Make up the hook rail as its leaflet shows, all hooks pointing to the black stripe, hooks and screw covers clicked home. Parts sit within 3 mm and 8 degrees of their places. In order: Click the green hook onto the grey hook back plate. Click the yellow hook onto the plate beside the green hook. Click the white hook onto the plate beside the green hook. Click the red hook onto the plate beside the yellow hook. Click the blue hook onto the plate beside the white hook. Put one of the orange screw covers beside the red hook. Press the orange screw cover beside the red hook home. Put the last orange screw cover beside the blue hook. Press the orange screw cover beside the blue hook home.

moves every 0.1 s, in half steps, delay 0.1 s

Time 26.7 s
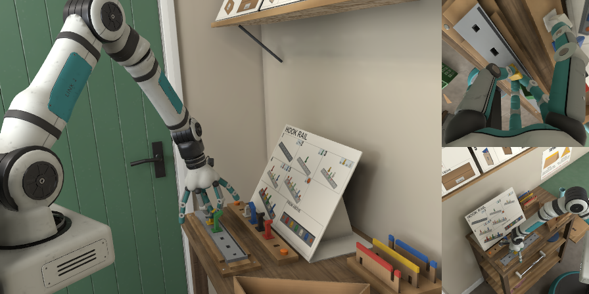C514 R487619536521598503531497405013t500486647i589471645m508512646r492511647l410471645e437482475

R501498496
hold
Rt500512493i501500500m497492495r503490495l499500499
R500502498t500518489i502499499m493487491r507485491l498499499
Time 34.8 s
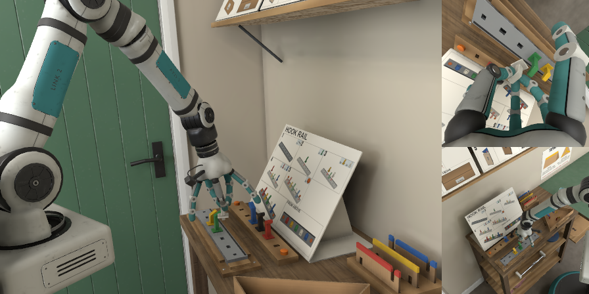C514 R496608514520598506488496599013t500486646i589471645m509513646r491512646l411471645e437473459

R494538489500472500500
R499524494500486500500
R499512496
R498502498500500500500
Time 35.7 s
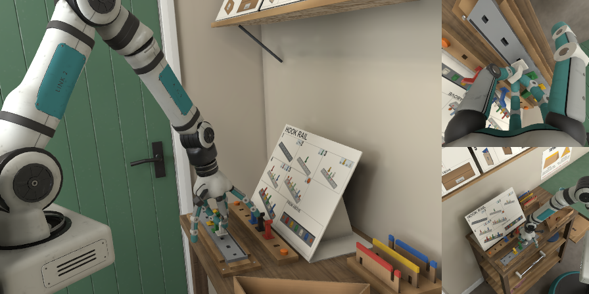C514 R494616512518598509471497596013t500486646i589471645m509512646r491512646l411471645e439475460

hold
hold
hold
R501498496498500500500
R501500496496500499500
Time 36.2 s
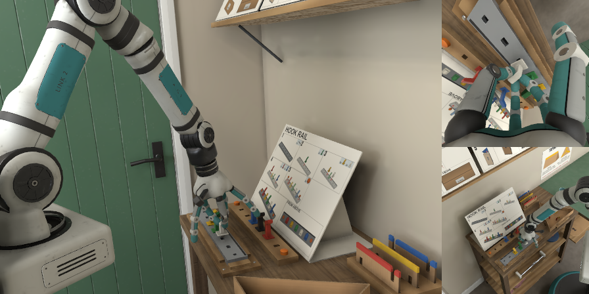C514 R494616512519598509471497596013t500486646i589471645m509512647r491512646l411471645e439475461

R500502498496500499500
R500504498496500499500
R501508496
R499510496t500510495m499493497
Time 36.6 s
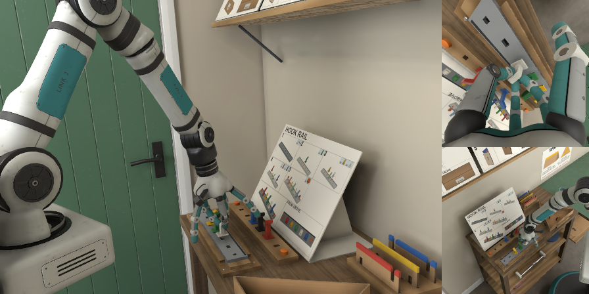C514 R495617512519598506470500596013t500486646i589471645m509512647r491512646l411471645e440476462

R498508498
R500504498
hold
hold
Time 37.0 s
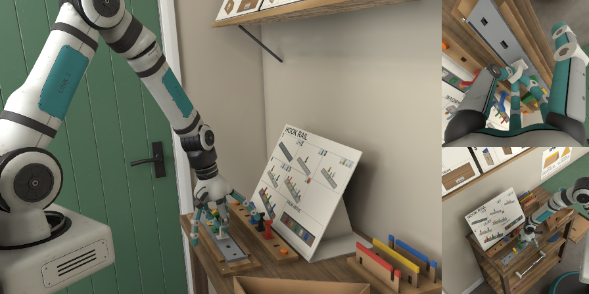C514 R495619512519598506471500596013t500486647i589471645m509512647r491512646l411471645e441476463

hold
R500502498t500516491i502500499m495489494r504489494l498499499
R500506498t500522485m491484489r508484489
R498510498t500523485i501500500m491483489r509483489l499500500
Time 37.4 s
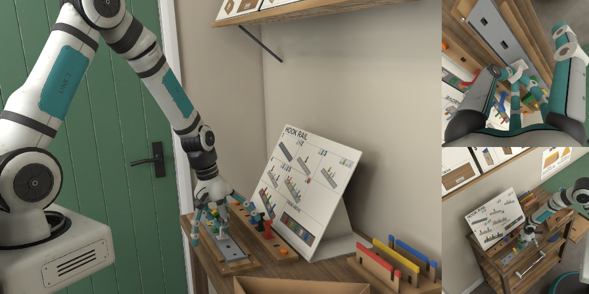C514 R495620512519598506471500596012t500487646i591471644m508512646r491512646l410470644e441477463

R498516498i499500501
R499518496t500522485l501501501
R499518496500500500500m493484490
R499514496t500521486m490485489r511485489
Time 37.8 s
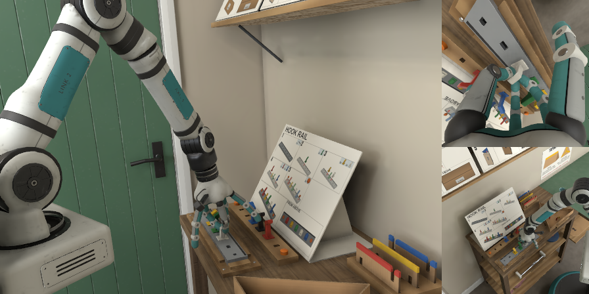C514 R495620512520598506470500595011t500487646i590471645m507512646r492511646l410471645e442477464

R499506496
R500498498
R500492498
R500492498
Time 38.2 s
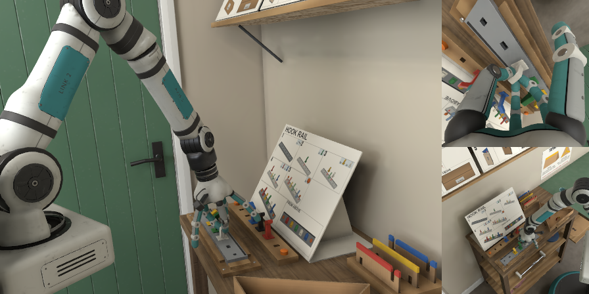C514 R495620512519598506470500595011t500487646i590471645m507512646r492512646l410471645e441477463

hold
hold
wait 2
R498498498t500515490m493488492r507488492
R498502498t500505498m498496498r502496498
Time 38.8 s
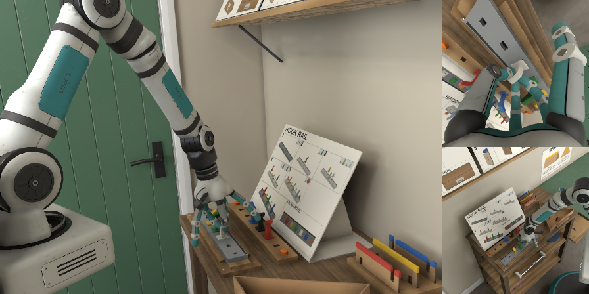C514 R495619512519598506470500596011t500487646i590471645m507512646r492512646l410471645e441476463

Rt500499500m500501500r500501500
Rm500501500r500501500
Rt500500499m500501500r500501500
R500498498t500500499m501500499r499501499
R501492496t500498499m502502499r498503499
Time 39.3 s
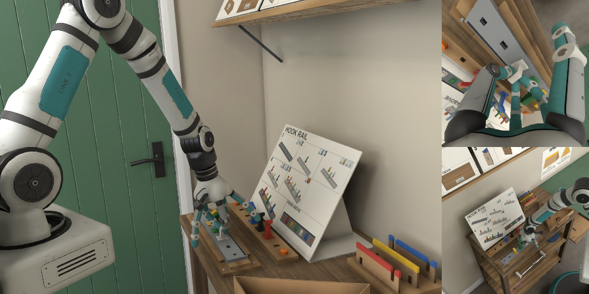C514 R495620512520598506470500596016t500485647i590471645m508514646r491513646l410471645e441477463

R501484496500502500500t500492500i509497495m505505500r495505500l491497495
R500472498500510500500t500491500i513496492m505506501r495506501l487496492
R504460499498520498500i513496492l487496492
R513452498498534498500i513496491l488496491
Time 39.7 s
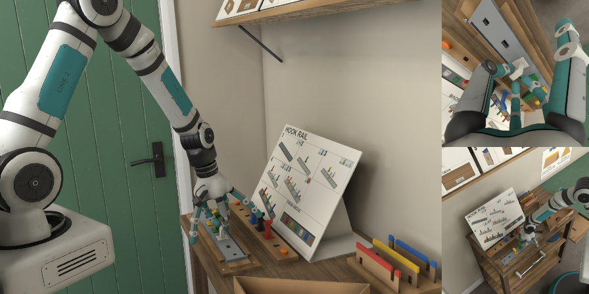C514 R495615512520598505476500597030t500477646i599468640m513519646r487519646l401468640e438474461

R518450500498546498500i510497492m501501500l489496491
R527458499498550498500i508497493m501500500
R537464499499550496500l495498496
R545472499499552496500l497499498
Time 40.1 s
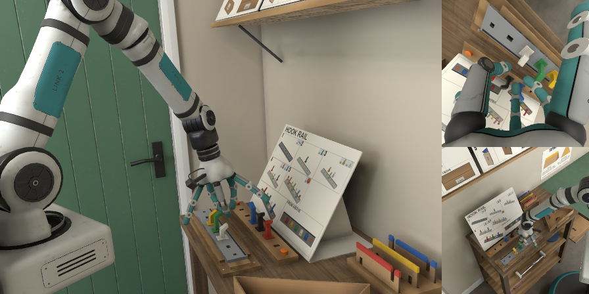C514 R500606512522597496510502600033t500475646i611464631m514520647r486520646l389464631e437474460

R547478499499552496500
R549486500496552497500
R551492498496552497500
R551500498499550496500
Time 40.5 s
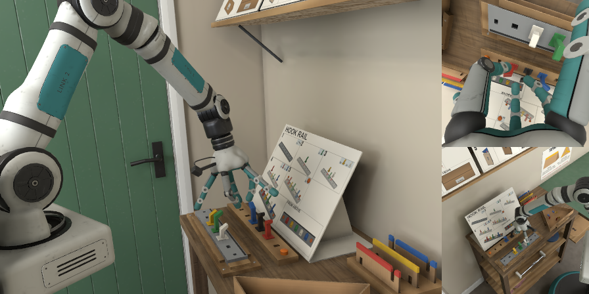C514 R510602512521597486548503588033t500475646i612463630m514520647r486520646l388464630e443478464

R549506500499550496500
R545514499499552496500
R541520498499552496500
R533526498499550496500
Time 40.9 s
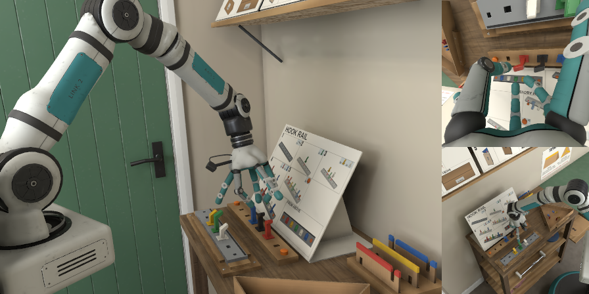C514 R521604512516596477578502562033t500475646i612463630m514520647r486520646l388464630e452486469

R525530499499548496500
R515530499499538496500
R507526497498526498500
R502518498500514498500
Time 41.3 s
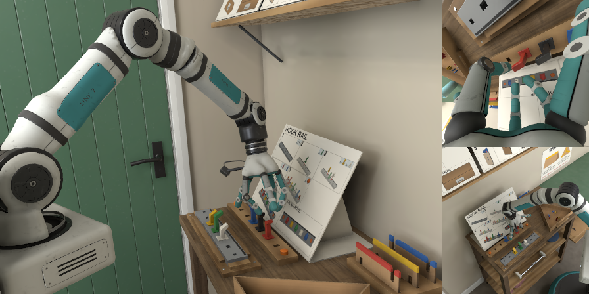C514 R526611512510595471594500534033t500475646i612463630m514520647r486520646l388464630e458493473

R500508498
hold
R498498498500500500500
hold
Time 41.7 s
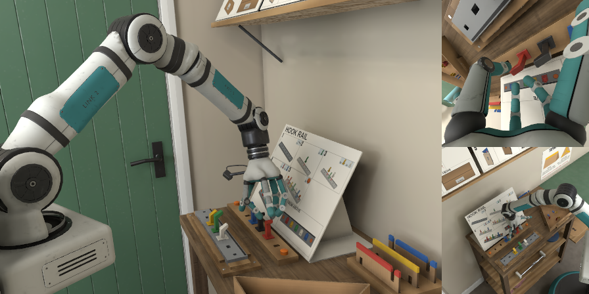C514 R526612512510595471595500530033t500475646i612463630m514520647r486520646l388464630e458494473

hold
R500502498t500501500m499499500r501499500
R501504496t500504500m497496500r502496500
R499512496
R499520496t500504500m497496500r503496500
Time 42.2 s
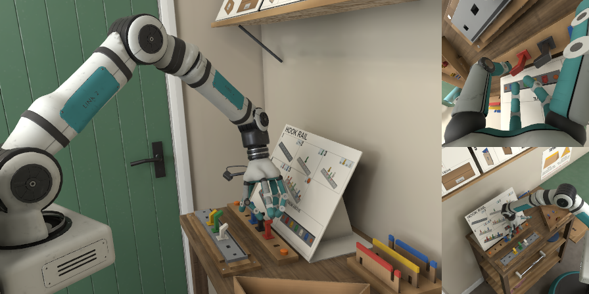C514 R526613512510595471595500530029t500477646i612463630m513518647r487518647l388464630e459495474

R498522498t500504501m497496500r503496500
R500516498t500504501m497496500r503496500
R500508498t500505500m497495500r503496500
Rt500506500m497495500r503496500
